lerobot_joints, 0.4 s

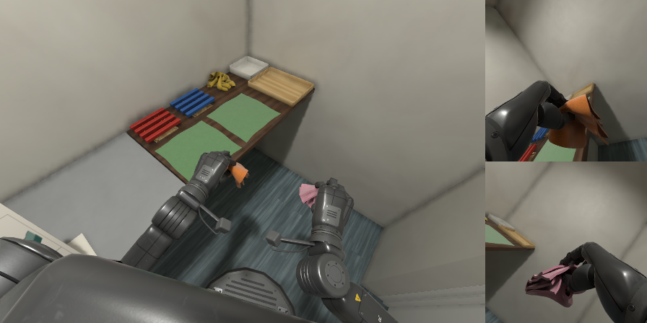R joints 0 29 -55 135 -62 -75 69, 369 -125 962, 74 -10 -67, 66 -9 75, 2, tips 12 40 123, 27 54 126, 3 59 127, -13 52 122, -27 51 109. L joints -18 20 -17 137 -16 -34 27, 390 136 963, 69 -16 -70, -69 15 -71, 3, tips 18 -36 125, 21 -55 127, 3 -53 126, -12 -47 121, -28 -49 110. Torso joints 347. Base. Head 14 52. Camera 67 17 1431, 59 15 -79, 24 -97 0
{"right_j1.pos": -0.1, "right_j2.pos": 29.2, "right_j3.pos": -54.7, "right_j4.pos": 134.7, "right_j5.pos": -62.4, "right_j6.pos": -74.6, "right_j7.pos": 68.8, "right_grip.pos": 2, "right_thumb_x.pos": 11.9, "right_thumb_y.pos": 40.3, "right_thumb_z.pos": 123.3, "right_index_x.pos": 27.3, "right_index_y.pos": 54.4, "right_index_z.pos": 126.0, "right_middle_x.pos": 3.0, "right_middle_y.pos": 59.2, "right_middle_z.pos": 126.6, "right_ring_x.pos": -12.5, "right_ring_y.pos": 51.6, "right_ring_z.pos": 122.3, "right_little_x.pos": -27.0, "right_little_y.pos": 50.9, "right_little_z.pos": 109.4, "left_j1.pos": -17.8, "left_j2.pos": 20.1, "left_j3.pos": -17.2, "left_j4.pos": 137.3, "left_j5.pos": -15.5, "left_j6.pos": -34.3, "left_j7.pos": 27.4, "left_grip.pos": 3, "left_thumb_x.pos": 17.9, "left_thumb_y.pos": -36.1, "left_thumb_z.pos": 125.2, "left_index_x.pos": 20.9, "left_index_y.pos": -54.7, "left_index_z.pos": 126.9, "left_middle_x.pos": 2.6, "left_middle_y.pos": -53.1, "left_middle_z.pos": 126.5, "left_ring_x.pos": -12.4, "left_ring_y.pos": -47.5, "left_ring_z.pos": 121.4, "left_little_x.pos": -27.7, "left_little_y.pos": -48.7, "left_little_z.pos": 109.6, "t1.pos": 346.9, "forward.pos": 0.0, "left.pos": 0.0, "turn_left.pos": 0.0, "pan.pos": 14.1, "tilt.pos": 52.1}

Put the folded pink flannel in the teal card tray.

{"right_j1.pos": -0.1, "right_j2.pos": 29.2, "right_j3.pos": -54.7, "right_j4.pos": 134.8, "right_j5.pos": -62.6, "right_j6.pos": -74.7, "right_j7.pos": 68.7, "right_grip.pos": 0, "right_thumb_x.pos": 19.2, "right_thumb_y.pos": 73.0, "right_thumb_z.pos": 106.5, "right_index_x.pos": 19.3, "right_index_y.pos": 36.0, "right_index_z.pos": 116.8, "right_middle_x.pos": 5.0, "right_middle_y.pos": 46.8, "right_middle_z.pos": 121.0, "right_ring_x.pos": -12.8, "right_ring_y.pos": 49.7, "right_ring_z.pos": 121.6, "right_little_x.pos": -27.1, "right_little_y.pos": 51.3, "right_little_z.pos": 109.4, "left_j1.pos": -17.9, "left_j2.pos": 20.2, "left_j3.pos": -17.2, "left_j4.pos": 137.4, "left_j5.pos": -15.5, "left_j6.pos": -34.2, "left_j7.pos": 27.4, "left_grip.pos": 0, "left_thumb_x.pos": 19.7, "left_thumb_y.pos": -73.6, "left_thumb_z.pos": 106.3, "left_index_x.pos": 19.3, "left_index_y.pos": -30.5, "left_index_z.pos": 115.7, "left_middle_x.pos": 4.6, "left_middle_y.pos": -41.0, "left_middle_z.pos": 120.0, "left_ring_x.pos": -13.0, "left_ring_y.pos": -47.5, "left_ring_z.pos": 121.4, "left_little_x.pos": -27.8, "left_little_y.pos": -48.7, "left_little_z.pos": 109.6, "t1.pos": 346.9, "forward.pos": -64.5, "left.pos": 31.9, "turn_left.pos": -0.1, "pan.pos": 14.1, "tilt.pos": 52.1}
